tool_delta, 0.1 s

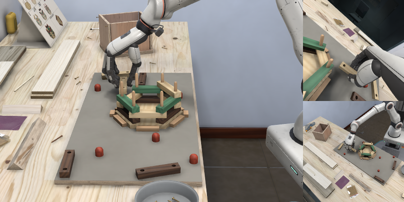R -106 671 1634, 0 100 0, -100 0 -9, 21, tips 22 45 176, 30 88 178, 6 87 177, -18 86 173, -39 86 155. Base. Camera 736, 0 42 91, 100 1 0

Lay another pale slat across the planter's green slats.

R522497457500499514485t500512497i499490497m500498498r501497499 B500500500
